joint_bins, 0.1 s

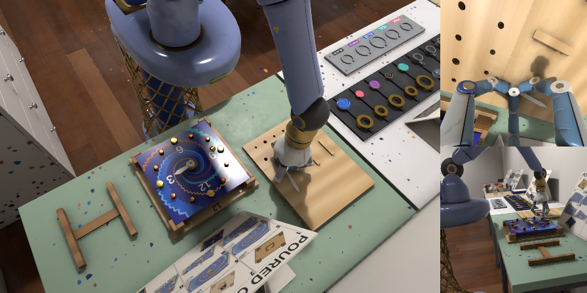R joints -4 49 3 99 -4 32 14, 538 47 14, 0 0 -100, 99 -10 0, 17, tips 0 -16 132, 15 9 132, -15 8 132. Torso joints 587. Base. Camera 721 -294 715, -41 29 -86, 55 83 1

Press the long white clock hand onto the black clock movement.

128 128 128 128 128 128 128 0 128 130 128 127 127 128 129 128 128 128 128 128 128
